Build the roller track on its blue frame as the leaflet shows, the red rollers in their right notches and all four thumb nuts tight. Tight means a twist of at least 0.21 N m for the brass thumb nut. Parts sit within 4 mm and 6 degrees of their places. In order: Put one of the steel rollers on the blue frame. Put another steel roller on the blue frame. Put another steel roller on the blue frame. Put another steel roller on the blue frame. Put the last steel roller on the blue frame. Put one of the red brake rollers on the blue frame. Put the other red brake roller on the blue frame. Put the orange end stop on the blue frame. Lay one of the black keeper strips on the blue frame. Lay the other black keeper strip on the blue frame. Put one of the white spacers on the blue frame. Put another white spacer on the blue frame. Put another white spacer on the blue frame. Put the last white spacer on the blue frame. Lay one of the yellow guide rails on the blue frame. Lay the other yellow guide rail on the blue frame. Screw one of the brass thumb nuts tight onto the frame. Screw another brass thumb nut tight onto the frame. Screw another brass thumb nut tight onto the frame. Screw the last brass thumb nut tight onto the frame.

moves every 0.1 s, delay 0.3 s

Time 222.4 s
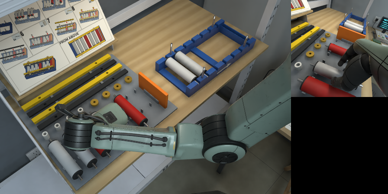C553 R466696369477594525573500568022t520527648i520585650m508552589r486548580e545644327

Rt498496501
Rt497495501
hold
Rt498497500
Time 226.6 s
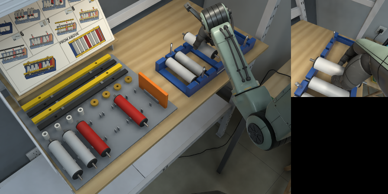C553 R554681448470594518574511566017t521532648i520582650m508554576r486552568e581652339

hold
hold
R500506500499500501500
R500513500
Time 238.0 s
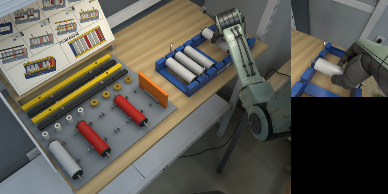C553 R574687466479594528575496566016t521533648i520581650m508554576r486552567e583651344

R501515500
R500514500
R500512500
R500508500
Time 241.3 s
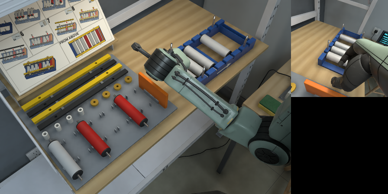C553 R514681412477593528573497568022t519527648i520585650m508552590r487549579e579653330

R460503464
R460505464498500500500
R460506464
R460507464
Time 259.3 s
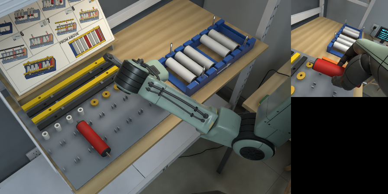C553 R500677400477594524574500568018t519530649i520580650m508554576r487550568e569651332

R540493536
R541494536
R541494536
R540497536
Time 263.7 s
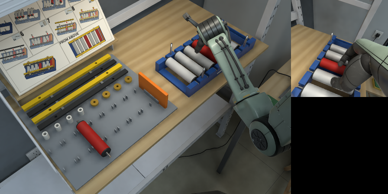C553 R554684449477593527576500565024t520526648i520585650m508553583r487548575e582653334

R459497464m500500503r500500501
R459497463
R458498463m500500502
R458499464498499500500
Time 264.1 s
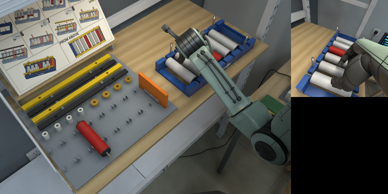C553 R536682433477593528575499566024t520526648i520585650m508553587r487548579e582653330

R459500464
R459500463
R459501463499499501500
R458501463
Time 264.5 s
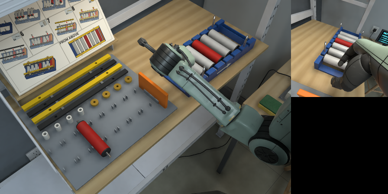C553 R519681416478593528575499566024t520526648i520585650m508553589r487548580e579653330

R458502463
R459505464498499500500
R459507464
R459509464499499500500
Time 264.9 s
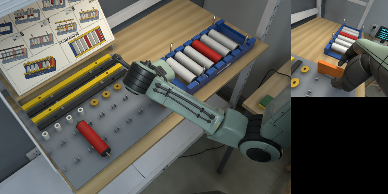C553 R501681400477593528575499566024t520526648i520585650m508553589r487548580e571652331

R459510464
R459510464
R459509464
R462509465
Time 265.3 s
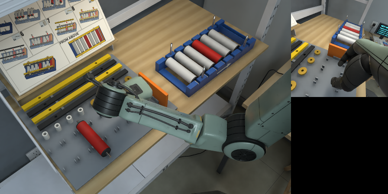C553 R483684384478594527575499567024t520526648i520585650m508553589r487548580e559649330

R465508468498498501500
R471507474
R478505481499499500500
R488502489
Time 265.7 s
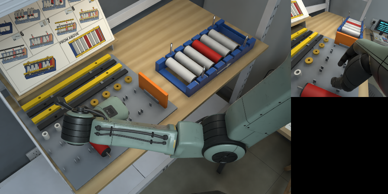C553 R466688368478594527574498567024t520526648i520585650m508553589r487548580e544644326

hold
hold
R501500501
R500501501
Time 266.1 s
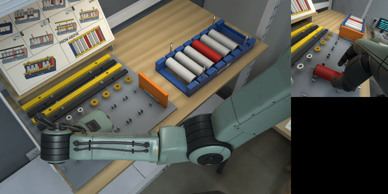C553 R456691359477594526573499568024t520526648i520585650m508553589r487548580e535639323

R500506500
R501512500
R501515501
R501516501499500501500
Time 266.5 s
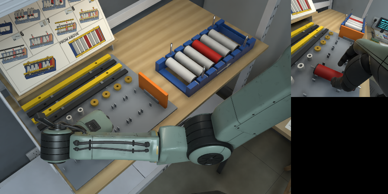C553 R456691359477594525573500568024t520526648i520585650m508553589r487548580e535639323

R501514500
R501511500
R500506500
hold
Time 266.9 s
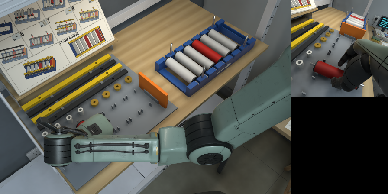C553 R456697360477594525573500568024t520526648i520585650m508553589r487548580e535639324

hold
hold
Rt500503500i500496500
Rt500504500i501494500
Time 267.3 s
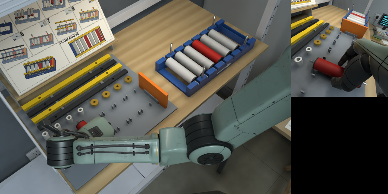C553 R456700360476594525573501568024t520526648i520585650m508553589r487548580e535639324

Rt500504500
Rt499500500i500498499
Rt500507499i500492498m500500499r500500499
Rt501514497i502485496m500500496r500500496
Rt502520495i503481495
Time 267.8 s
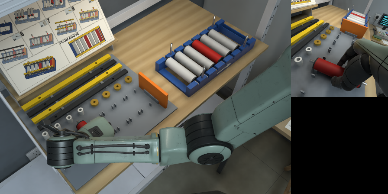C553 R456700360476594525573501568020t520529649i521582651m508553589r487548580e535639324

Rm500500496r500500496
R500494500m500500496r500500497
R501483500501500501500m500500496r500500497
R502470502m500500496r500501497
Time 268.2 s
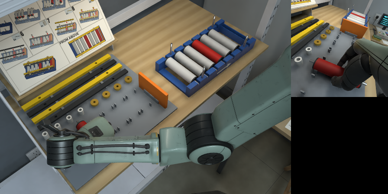C553 R456700360476594525573501568018t520529648i521580650m508553586r487548576e535639324

R505461504
R514465512m500500497r500501497
R528477525m500500497r500501497
R538488534
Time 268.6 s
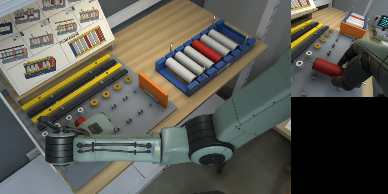C553 R456693360475594525573501568018t519530648i521580650m508553581r487549572e537640324

R541492536m500501498r500501498
R540493536
R540493536501501500500
R540494536
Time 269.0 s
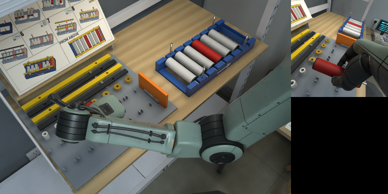C553 R467682369475594525573501568018t519530648i521580650m508553577r487550569e546645327

R540494536
R540493536
R540493536
R540493536500501499500
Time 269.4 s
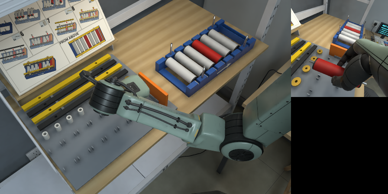C553 R485679386475594525573502568018t519530648i521580650m508554576r486551568e560649331

R539493536
R539493535
R540494536
R540494536
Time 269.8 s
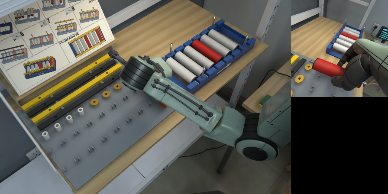C553 R502676402475594524574502568018t519530648i521580650m508554576r486551568e571652332

R540493536
R539494536
R539497536t503519495r500501500
R540498536
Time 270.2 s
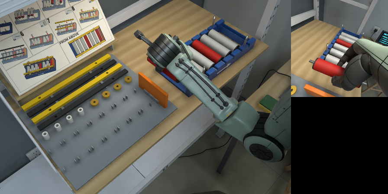C553 R520674417476594524574502568018t519530648i521580650m508554576r486551568e578652332

R540499537501501499500
R540499537
R540499537
R540500537
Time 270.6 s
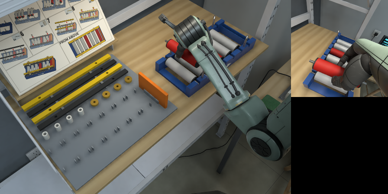C553 R537672433476594524574502568018t520530648i521580650m508554576r486551568e580653333

R540500537
R540499537
R540500537
R540500537
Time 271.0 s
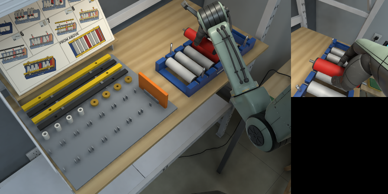C553 R555672450476594524574502567018t520530648i521580650m508554576r486552568e580652339

R539499537
R539500537501501500500
R539503537
R534512532
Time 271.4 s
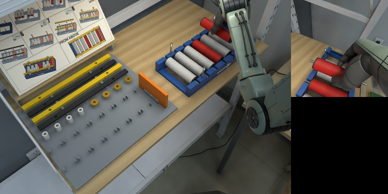C553 R573673466476594524574502567018t520530648i521580650m508554576r486552568e582650349

R524526523
R513533513
R505531505
R500521500
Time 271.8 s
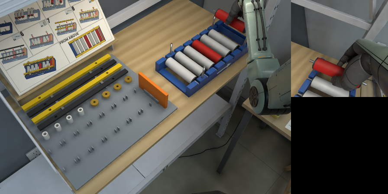C553 R590675481476594524574502567018t520530648i521580650m508554576r486552568e586646361

R498510499
hold
hold
hold
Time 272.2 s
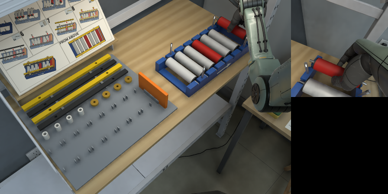C553 R594688484476594524574502567018t520530648i521580650m508554576r486552568e587646362

R501505499
R501510498500501500500
R501514499
R500514500
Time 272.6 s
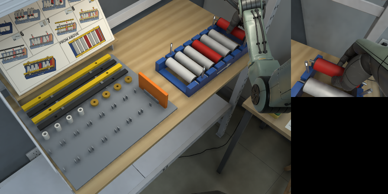C553 R593689484476594525575501567018t520530648i521580650m508554576r486552568e587646361

R500512500
R500509499
R500505499
hold
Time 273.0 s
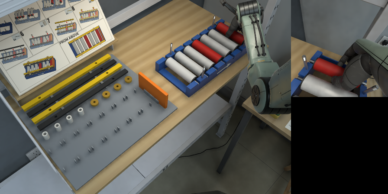C553 R593695484477594525575501566018t520530648i521580650m508554576r486552568e587647361

hold
Rt502509498i501491498
R500503499t500501500i500500501
Rt500499500i500501500
R500502499
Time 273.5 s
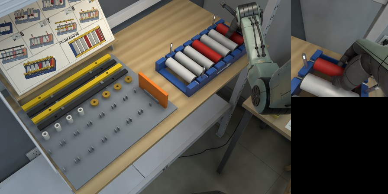C553 R593696484476594525575501566018t520530648i521580650m508554576r486552568e587647361

Rt500499500i500500499
R500499500t500498500i500501500
R499490499t500497500
R498480498t499497500
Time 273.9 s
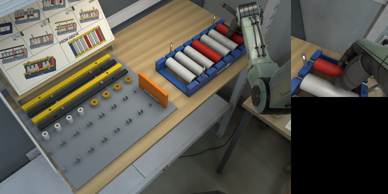C553 R594696484476594525575501566020t521530648i521582650m508554576r486552568e587647361

R491475492t499499500i499501500m500499504r500499503
R482475484i499502500m500500507r500497507
R472484475m500500507r500497508
R463493468500499500500m500500504r500499507
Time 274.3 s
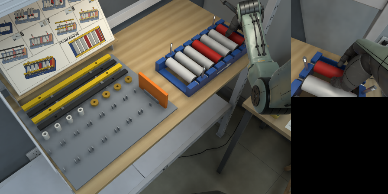C553 R593692484477594525575501566023t521527648i521583650m508554576r486552568e586647360

R460498464m500500503r500500505
R459499464m500500503
R460499465
R460499465499499500500m500500503r500500501
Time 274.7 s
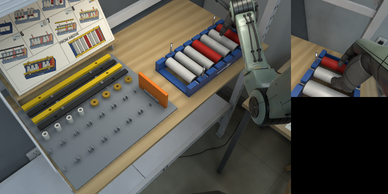C553 R582684474477594526575500566023t520527648i520585650m508553583r487548576e584649352

R459499465
R459499465m500500502
R460498465m500500502
R460499464
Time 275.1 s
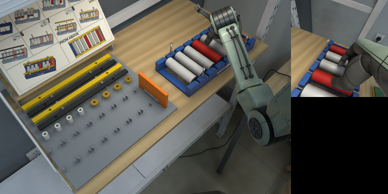C553 R564683458477594526575500566023t520527648i520585650m508553587r487549579e582652340

R459499464
R459499464
R459499465
R459499465499499500500
